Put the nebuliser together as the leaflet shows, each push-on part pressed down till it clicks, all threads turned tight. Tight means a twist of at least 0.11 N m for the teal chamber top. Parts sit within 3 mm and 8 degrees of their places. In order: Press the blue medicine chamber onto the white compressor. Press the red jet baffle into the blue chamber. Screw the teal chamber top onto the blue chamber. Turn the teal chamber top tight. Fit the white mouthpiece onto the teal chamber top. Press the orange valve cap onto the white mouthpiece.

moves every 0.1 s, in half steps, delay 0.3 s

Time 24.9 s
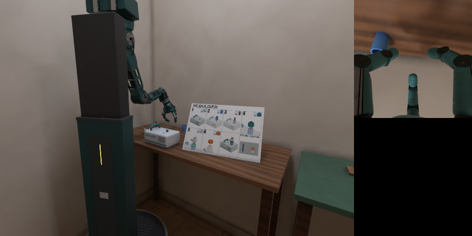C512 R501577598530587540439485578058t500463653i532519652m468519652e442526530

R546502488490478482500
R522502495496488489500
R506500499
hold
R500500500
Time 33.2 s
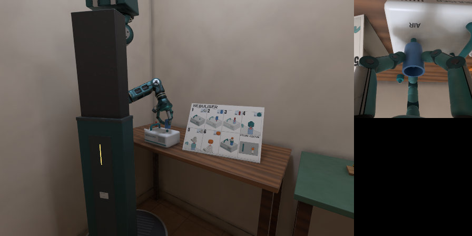C512 R487566517518595525457485589032t500477652i522512651m478512651e410525494

R500524500t501525487i474478481m522486488
R500522500t501525487i474478481m522486488
R500526500t501526486i473477480m524485487
R500530500t500528485i468481479m532481478
Rt500530483i465480475m536479474
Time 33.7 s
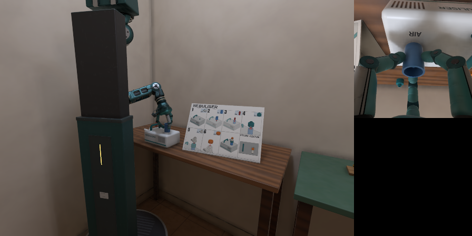C512 R487571517519595524457486589032t500477652i521512651m478512651e409525493

R500524500t500531482i463479474m537479473
R500516500
R500506500
R500496500
R500490500
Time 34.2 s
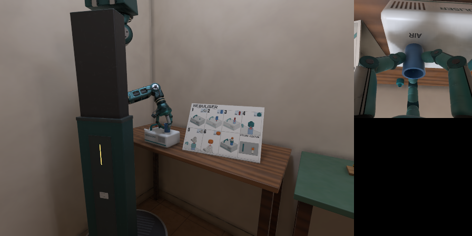C512 R487572517519595524457486589031t500478651i522512650m479512651e409525493

R500490498
hold
hold
hold
R500494500t500523488i472484483m527484483
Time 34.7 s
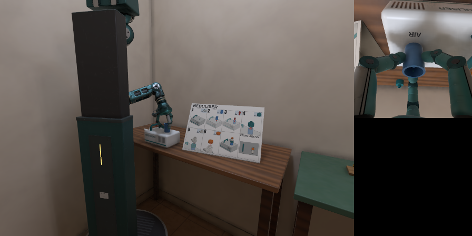C512 R487571517517596523457486589031t500477651i522513651m479512651e409525493

Rt500507497i491495496m509495496
Rt500499500i500500501m499500500
Rt500499500i501500500
R500484500t500499500i501500500m499501500
R500470500t500499500i501500499m498501500
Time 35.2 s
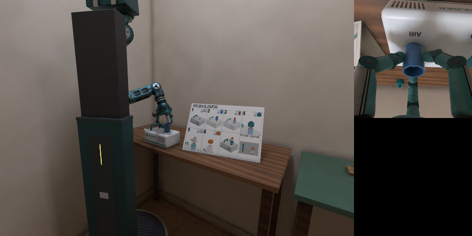C512 R487571517518596524457486589035t500475652i523513652m478513652e409525493

R500458500t500494500i504503500m494503500
R498454500t500492500i506503500
R497468507499494496500m495503500
R496482519498486490500i501501500
R491486543499478486500
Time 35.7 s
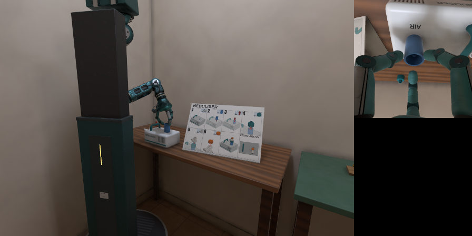C512 R487561517519595524457486589049t500467652i529517652m472516652e411526494

R487480564500470482500
R487476581502466481500t500500501
R487474591504466483500
R484476598505464487500
R483478600506464489500
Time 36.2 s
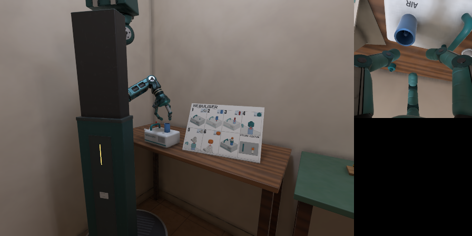C512 R485557529525593528438494578052t500466652i529517652m470517652e411525488

R481480602506464489500
R482480604506462489500
R480482605504462489500
R479484603502462489500
R479488601502464489500
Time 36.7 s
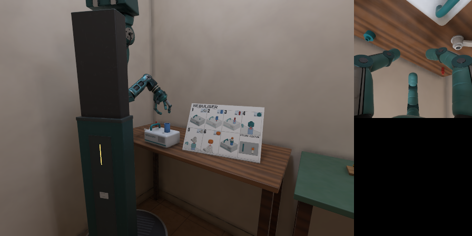C512 R480551556525588540416500554052t500466653i529517652m470517652e421526490

R480490594500466490500
R485494571500474492500
R489496545501484496500
R494498520502492498500
hold
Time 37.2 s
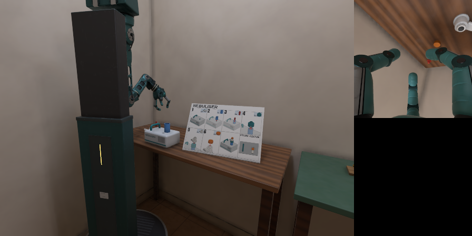C512 R475548582520586547404509525052t500466653i529517652m470517652e427527502

hold
hold
R500502500
R500510500e500508500
R500522500e500522502
